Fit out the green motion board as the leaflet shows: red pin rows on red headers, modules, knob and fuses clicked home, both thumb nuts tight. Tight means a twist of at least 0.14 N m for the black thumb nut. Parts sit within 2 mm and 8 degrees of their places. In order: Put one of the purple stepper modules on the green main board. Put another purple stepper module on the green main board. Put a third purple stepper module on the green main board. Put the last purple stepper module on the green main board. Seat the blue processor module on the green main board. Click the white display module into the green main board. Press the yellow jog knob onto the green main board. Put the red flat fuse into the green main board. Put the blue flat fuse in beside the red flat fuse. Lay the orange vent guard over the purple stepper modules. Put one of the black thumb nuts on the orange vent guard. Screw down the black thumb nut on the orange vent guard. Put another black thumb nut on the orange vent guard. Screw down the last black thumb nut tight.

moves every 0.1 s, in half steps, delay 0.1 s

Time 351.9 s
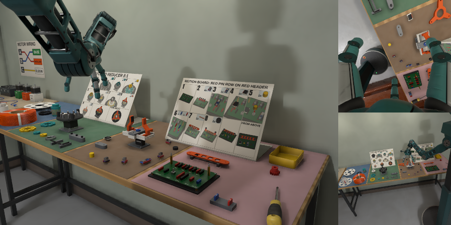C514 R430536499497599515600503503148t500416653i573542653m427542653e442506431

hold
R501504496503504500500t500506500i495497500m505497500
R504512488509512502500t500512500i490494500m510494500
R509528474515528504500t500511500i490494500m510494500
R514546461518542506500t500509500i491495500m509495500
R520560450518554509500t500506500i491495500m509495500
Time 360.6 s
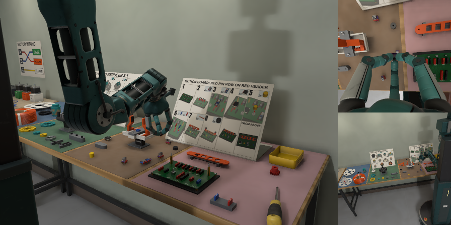C514 R495575487513594532528527408008t500487652i510506652m490506652e459534396

R504494498i490492494
R506482492497498500500i490492494
R514472475492496501500i490492493m508494495
R526466455486494502500t500509496i490491494m508494495
R539474437480490503500i490491494m508494495
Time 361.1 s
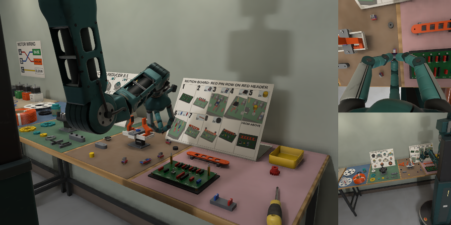C514 R497570483512595528529524407008t500487652i510506652m490506652e459534397

R549492427476488502500i491491494
R548518429474488505500i490491493
R543542435470488510500i490491493
R533558452476492509500i490491493
R520566473482496507500i491491493
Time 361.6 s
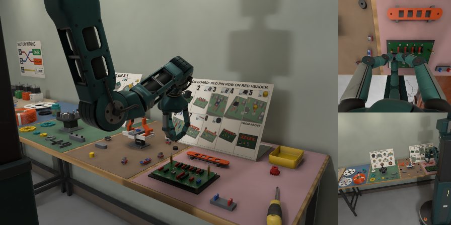C514 R509574465505600507539505408008t500487652i510506652m490506652e465533400

R508562486489498504500i491491494
R504548495i491491494m508495496
R501534498i490491494
R500524500i490491494m508495496
R500516500t500509495i490491494m508495495
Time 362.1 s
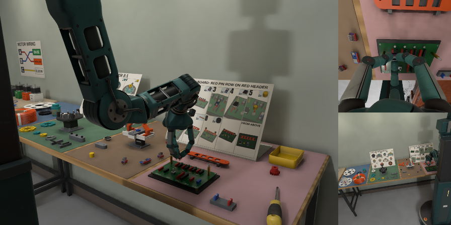C514 R511587462502600501540500408008t500487652i510506652m490506652e468533401

Ri490491493m508495495
Ri490491493m508495495
Ri490491494m508495496
Ri491491494
R500500497i491491494
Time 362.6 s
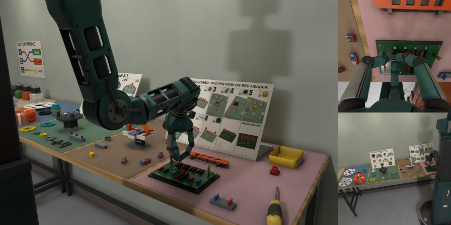C514 R511589462503600501540500408008t500487652i510506652m490506652e467533401

R499502494499500502500i490491494
R501504496i490491494
R501504498i490491494
R500506500i490491493
R500506500i490491493
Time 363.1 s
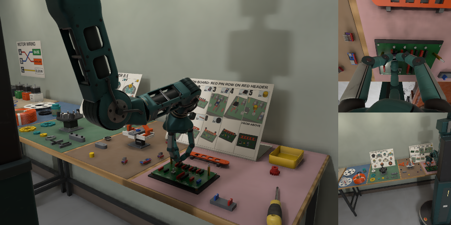C514 R511590462502600501540500408008t500487652i510506653m490506652e467533401

R498506499i490491493
R500506500i491491494
R500508500i491491494
R500510500i491491494
R500510500i491491494
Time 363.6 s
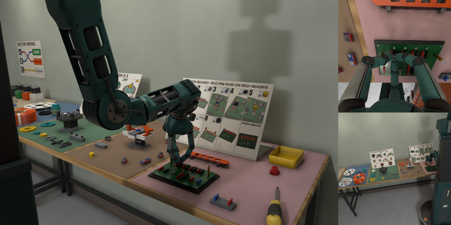C514 R511591462502600501540500408008t500487652i510506652m490506652e467533401

R498512499i491491494m507495496
R498512499i491491494m507495496
Ri491491494m507495496
Ri491491494m507495496
Ri491491494m507495496
Rt501508496i491491494m507495496
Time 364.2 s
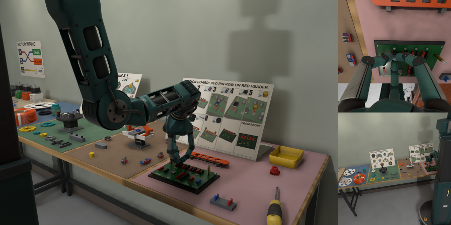C514 R511591462502600501540500408007t500487651i510506652m490506651e467533401

R498512499i491491494m507495496
R498516499i491491494m507495496
R498520499i491491494
R498524499i491491494
R498522499i491491494
Rt500507497m510494495
